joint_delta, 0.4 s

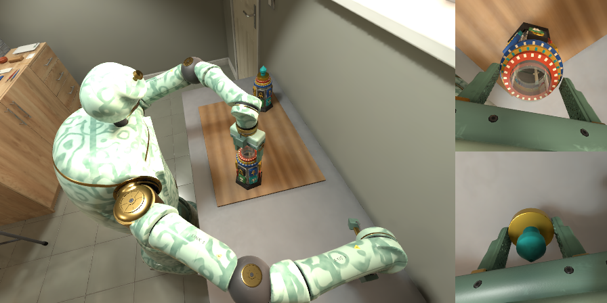R joints 104 59 -99 54 -117 101 -114, 570 -550 63, -1 -1 -100, 98 -21 -1, 58. L joints 121 -9 -95 72 -104 107 75, 463 -118 187, 0 0 -100, 47 -88 0, 86. Torso joints 226. Base. Camera 274 -545 787, 16 61 -78, 92 -38 -11

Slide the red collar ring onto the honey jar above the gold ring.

R510512498540491504507490 L511501505497505508494500 B500500500
